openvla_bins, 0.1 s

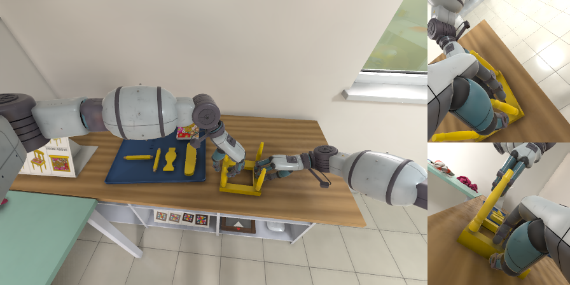R 208 144 766, -56 53 63, -82 -45 -36, 18, tips 21 38 153, 30 77 154, 6 77 154. L 39 100 664, -19 66 72, -97 -25 -2, 25, tips 22 -35 153, 33 -80 154, 9 -81 155. Base. Head 6 46. Camera 686, 0 -70 -72

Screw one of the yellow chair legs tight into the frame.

128 128 128 128 128 128 33 128 128 128 128 128 128 128 128 128 128 129 129 128 118 118 42 128 126 128 128 130 128 128 130 128 128 128 128 128 128
